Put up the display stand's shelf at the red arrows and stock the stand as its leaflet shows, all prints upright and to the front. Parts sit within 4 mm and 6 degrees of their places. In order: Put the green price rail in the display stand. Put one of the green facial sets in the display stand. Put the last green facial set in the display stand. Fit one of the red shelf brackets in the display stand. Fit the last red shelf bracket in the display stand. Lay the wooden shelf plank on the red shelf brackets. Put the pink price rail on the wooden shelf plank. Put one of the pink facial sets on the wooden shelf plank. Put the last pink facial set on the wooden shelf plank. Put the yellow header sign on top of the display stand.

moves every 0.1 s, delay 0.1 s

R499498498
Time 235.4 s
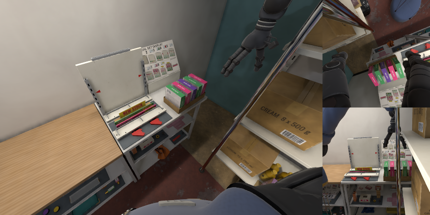C546 R602576390500600500402500480152t500408677i515590678m485590678e644454291

B501503500
B504512500
B507524501
B510536501
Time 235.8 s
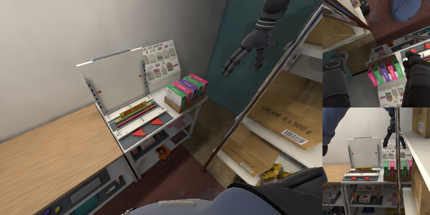C546 R601576390500600500402500480152t500408677i515590678m485590678e643454291

B513546501
B516553502
B517558502
B518560502
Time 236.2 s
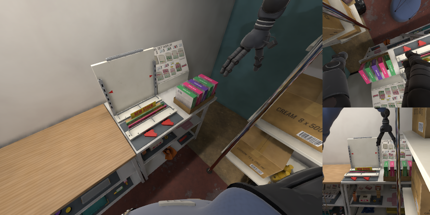C546 R601575390500600500402500480152t500408677i515590678m485590678e646454291

B518560502
B517557502
B515551502
B513543502
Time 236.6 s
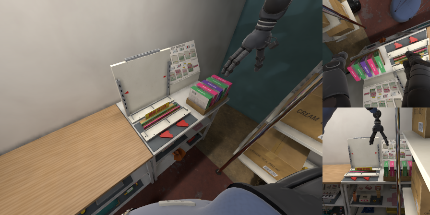C546 R602576390500600500402500480152t500408677i515590678m485590678e648454291

B510534501
B506522501
B503510500
hold
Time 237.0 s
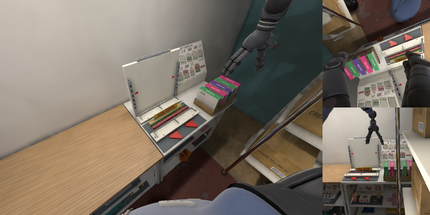C546 R604576390500600500402500480152t500408677i515590678m485590678e647454291

hold
hold
hold
R495497498
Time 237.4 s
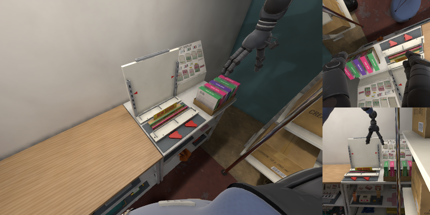C546 R602576390500600500402500480152t500408677i515590678m485590678e643454291

R498495498e502499502
R501489498e502494502
R501482499e502487502
R499476499e501482502
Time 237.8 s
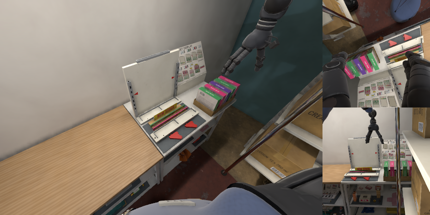C546 R603575390500600500402500480152t500408677i515590678m485590678e644455291

R498473498e500479501
R498474498e500479501
R498477498e501481502
R499479499e502482503
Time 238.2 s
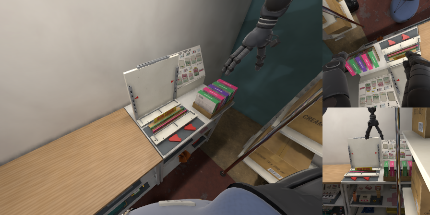C546 R602574390500600500402500480152t500408677i515590678m485590678e644454290

R499478499e502482503
R499477499e501481502
R499478498e501482502
R499479498e502483502
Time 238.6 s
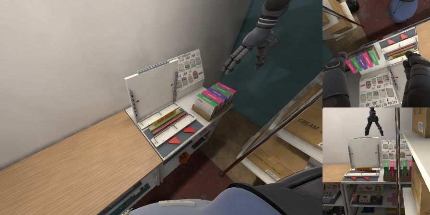C546 R602574390500600500402500480152t500408677i515590678m485590678e643454290

R499480498e502484503
R499483498e503484504
R498490498e503490505
hold
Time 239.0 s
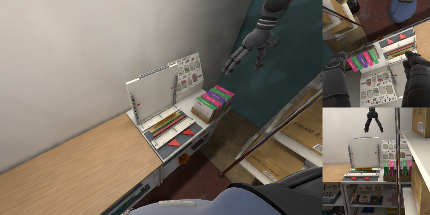C546 R602575390500600500402500480152t500408677i515590678m485590678e644455291

hold
hold
hold
R499498498
hold
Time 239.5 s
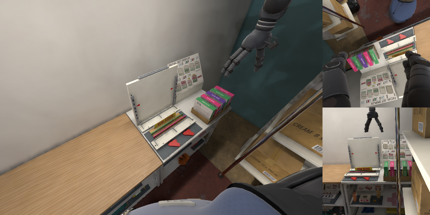C546 R602576390500600500402500480152t500408677i515590678m485590678e644454291

hold
R499500499501499500500
R500502499501498500500
R500504499501498500500e508509503
R500505499501497501500e511512503
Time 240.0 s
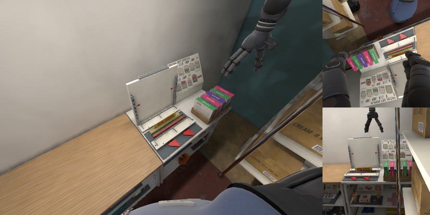C546 R603577390500600501402500479152t500408677i515590678m485590678e645455291

R500507499502496501500e513514503
R500508499502496500500e513514503
R500509500502495500500e514516503
R500510500503495501500e516518502
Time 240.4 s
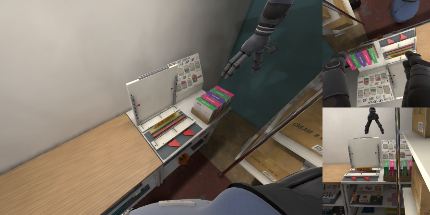C546 R603580390499600503404500473152t500408677i515590678m485590678e649459292

R500511500503494501500e518520501
R500513500503493501500e519523502
R500514500504493501500e520525501
R500514500504493500500e520526501
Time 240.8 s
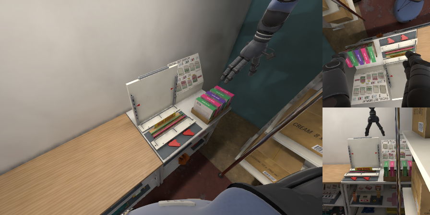C546 R603586391497600507407500464152t500408677i515590678m485590678e656467292

R499515500505493500500e521528501
R498516500505492501500e522530499
R498516501505491501500e522532499
R498516501506491500500e521534499
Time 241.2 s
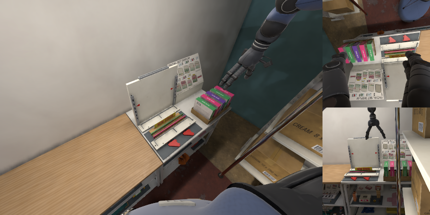C546 R604594392495599513411502454152t500408677i515590678m485590678e664478292

R498516501506492500500e521536499
R497516500506492500500e522538498
R497516500506491500500e521540497
R496516501507491500500e520541496
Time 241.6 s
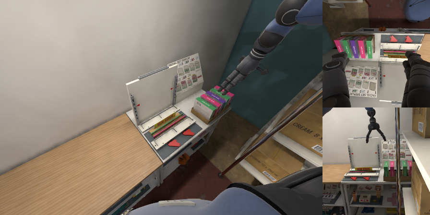C546 R603601394493598520418506443152t500408677i515590678m485590678e673492291

R495516501507491499500e520543496
R495514501507492499500e518543496
R495514501508492499500e517545494
R495513500508492499500e516546493
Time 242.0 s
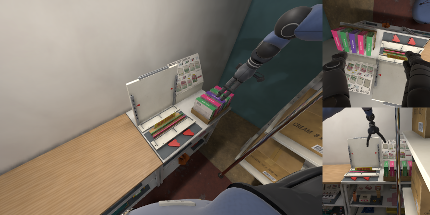C546 R602609395490595529427512433152t500408677i515590678m485590678e680508290

R494513500508492499500e515547492
R494512500508493498500e513547493
R494511500508493498500e511548493
R495511500508493498500e510549491
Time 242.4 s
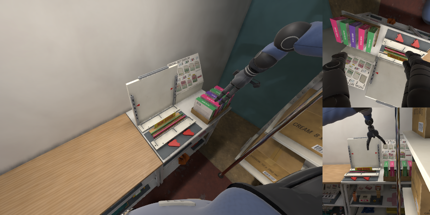C546 R600615396488592538436522427152t500408677i515590678m485590678e685525288

R495509500507494498500e509548491
R494508500507495498500e507551493
R494508500508495497500
R495508499507495497500
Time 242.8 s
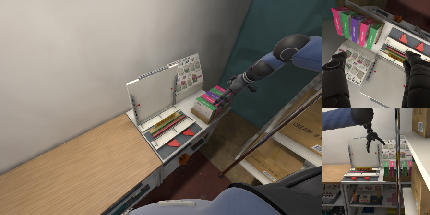C546 R598620397487587547444532424152t500408677i515590678m485590678e689542285

R495505499507496497500
R496505499507496497500e503549488
R496504499506496497500e501552490
R496504499506497498500e499548489
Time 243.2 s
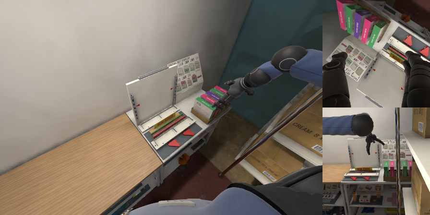C546 R596624397487583554451542424152t500408677i515590678m485590678e690557282

R495503500506498498500e498539491
R496503499505498497500e498538491
R496502498505498497500
R497501498505498497500
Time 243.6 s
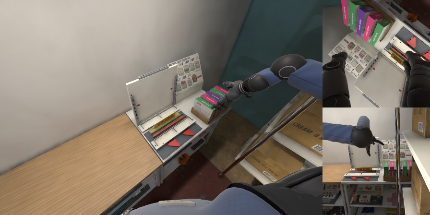C546 R595625398487579560456550426152t500408677i515590678m485590678e689571279

R497501498504499498500
R498500499503499498500e496529493
R498500499503499498500
R497500499503499498500
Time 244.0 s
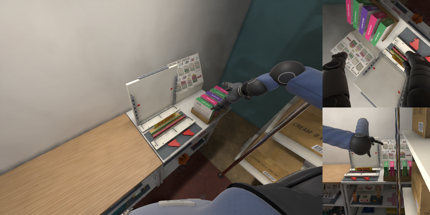C546 R595627397488575565460556428152t500408677i515590678m485590678e688581277

hold
R498499498502500499500
hold
hold
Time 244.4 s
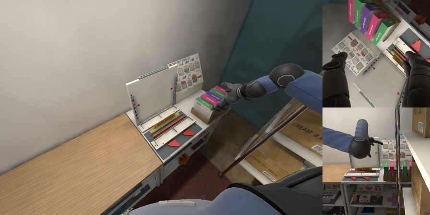C546 R595627397489574567462559429152t500408677i515590678m485590678e688585276

hold
hold
hold
R497498498
R496497498
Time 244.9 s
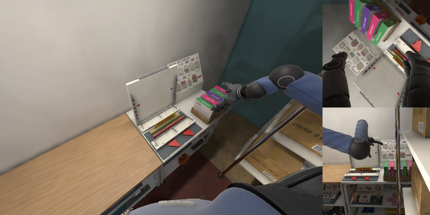C546 R595627397490573567461559429152t500408677i515590678m485590678e687586275

R496496498
hold
hold
R495501502500499499500t500502500i500498500m500498500e498500503
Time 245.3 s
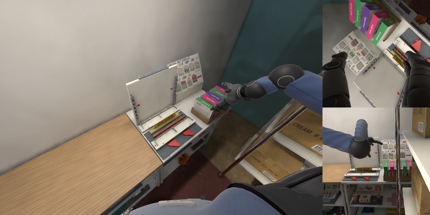C546 R594627397490573567461559429152t500408677i515590678m485590678e688584276

R492503504499499498500t500511500i500489500m500489500e501488509
R491503505499499497500t500512500i500488500m500488500e500488512
R491501504499499498500t500511499i500489499m500489499e497495511
R492501503498499498500t500508499i500490499m500490499
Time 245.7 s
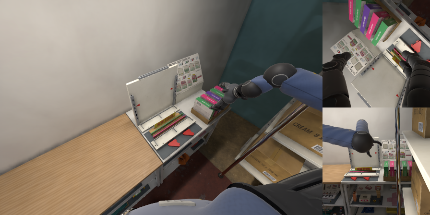C546 R592629399491574566464560428137t500419677i515579679m485579679e688576281

R494502502498499498500t500506500i500489500m500489500
R494502503499499498500t500506500i500488500m500488500e496506508
R494502503499499497500t500506500i500488500m500488500e496505510
R493501503499499497500t500507500i500488500m500488500e496504511
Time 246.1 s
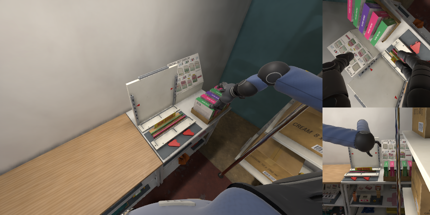C546 R590630400493576565467559426116t500428677i515566678m485566678e686577286

R493502503498500498500t500508500i500488500m500488500e496508511
R494502502498500498500t500509500i500488500m500488500e493513511
R494502502499499497500t500509500i500488500m500488500
R493502503499499496500t500509500i500488500m500488500
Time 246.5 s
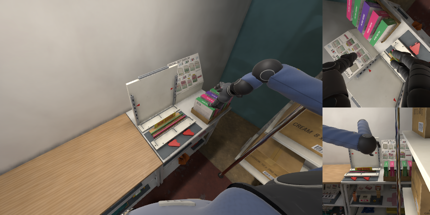C546 R588632402494578563470558425092t500437677i515551678m485551678e683582293

R492503504499499496500t500509500i500488500m500488500
R491504505499499496500t500509500i500488500m500488500e489512516
R491503504499499496500t500510500i500488500m500488500e493500515
R491502504499499495500t500512500i500488500m500488500e496490516
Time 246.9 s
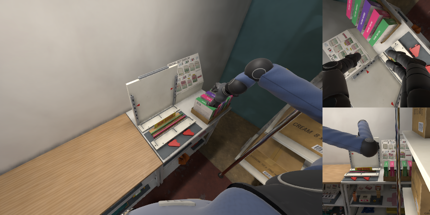C546 R585634404497579561475559423067t500448677i515537678m485537678e678590300

R491503504499498495500t500512500i500488500m500488500e498484514
R492503504499498496500t500512500i500488500m500488500e498483512
R492504503499499496500t500512500i500490500m500490500e499483512
R492504504499499496500t500512500i500495500m500495500e496483514
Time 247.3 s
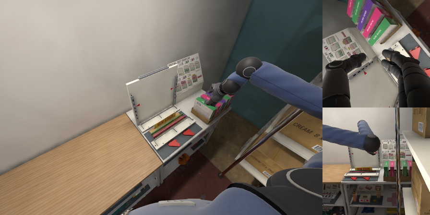C546 R582636407501580560481559422038t500462677i515523678m485523678e676585308

R488506508499497494500t500513500i500496500m500497500e494488518
R479514514501493491500t500512500i500498500m500498500e485499525
R472520520502489489500t500505498i500494498m500494498e482504527
R469524522502486489500t500504500i500499500m500499500e485500523
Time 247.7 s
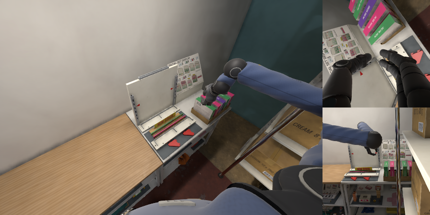C546 R576642412505579561494561421018t500477677i515518678m485519678e670582319

R470525522502485491500t500506498i500496499m500496499e488493517
R472527520501485492500t500500501i500502501m500502501e491500512
R473529517500485492500t500501501e490513509
R475532516499485492500t500499501e488518508
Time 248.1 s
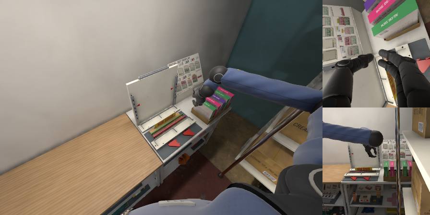C546 R564654422504578562520561423013t500481676i515516678m485516678e663582329

R476534516494485492500
R478535515483485492500
R481532512477487492500
R487521508478492494500
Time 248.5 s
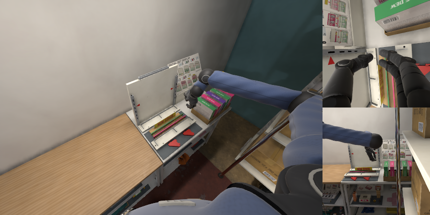C546 R554670430501587548544543421015t500480677i515517678m485518678e652589339

R492514504482495496500
R494511502484496496500e473489526
R495512501484497496500e471476530
R493515504481496496500e463469535
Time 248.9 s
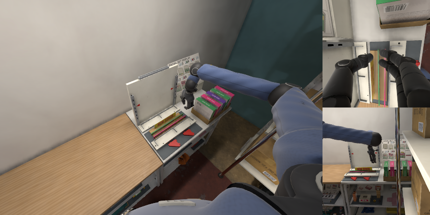C546 R551678431504597523553518417015t500480677i515518678m485518678e639588352

R491522504478495496500e451467540
R491525505477495495500e441471540
R492527505483496496500e445481532
R492529503491497498500e459489521
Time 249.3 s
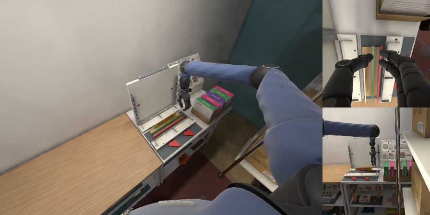C546 R548689432509599492559488420015t500480677i515518678m485518678e619575368

R495523500496498499500e473495512
R498514499e486499505
R498505499e493500502
hold
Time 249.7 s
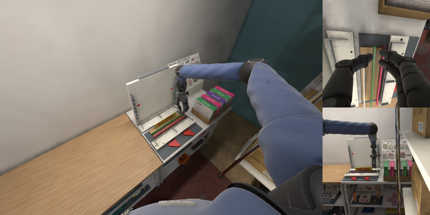C546 R547699433511598486560482422015t500480677i515518678m485518678e607571374

R498499499
hold
hold
hold
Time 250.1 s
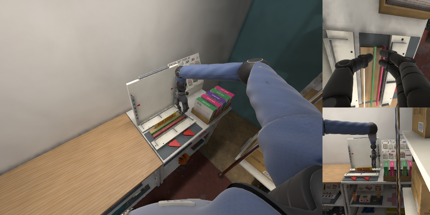C546 R547699433511598486560482422015t500480677i515518678m485518678e606571374

hold
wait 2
R500498498
hold
R500498499
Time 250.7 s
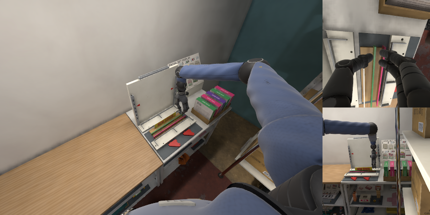C546 R547699433511598486560482422015t500480677i515518678m485518678e606571374

hold
hold
R499503498501500500500e497501501
R498508498501500501500e497500501
R498513498e492499503
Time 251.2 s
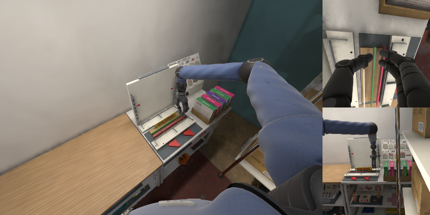C546 R547700433511599487561483422015t500480677i515518678m485518678e606570374

R498515498e489499504
R498514498501501500500e490501504
R498512498t500504500i500496500m500496500e493502502
R499509498501500501500t500505500i500495500m500495500e496503501
